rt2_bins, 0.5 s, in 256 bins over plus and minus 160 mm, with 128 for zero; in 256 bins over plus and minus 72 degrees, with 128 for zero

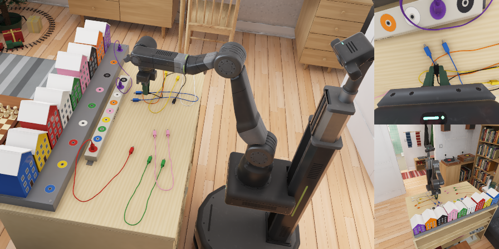R 591 -162 920, 0 0 -100, -11 -99 0, 12. Base. Camera 299 1066 1962, 6 -71 -70, -99 -15 7

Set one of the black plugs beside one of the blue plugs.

0 128 97 121 128 127 54 255 128 128 128
